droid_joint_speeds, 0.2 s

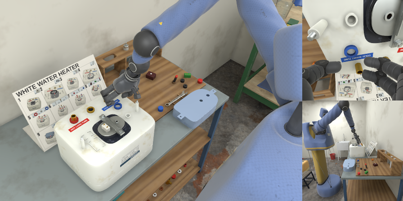R joints 119 23 -117 123 -61 -10 105, 709 -8 243, 40 10 -91, 10 98 15, 43, tips 0 -34 159, 15 32 160, -15 31 160. Torso joints 706. Base. Camera -12 527 1113, 50 -52 -70, -67 -74 7

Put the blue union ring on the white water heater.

[0.02, -0.08, 0.06, -0.34, -0.14, 0.86, 0.02, 0.72, 0.000, 0.006, -0.003, 0.000, 0.000, 0.000, 0.000, 0.000, 0.000, 0.000, 0.000, 0.000, 0.00]
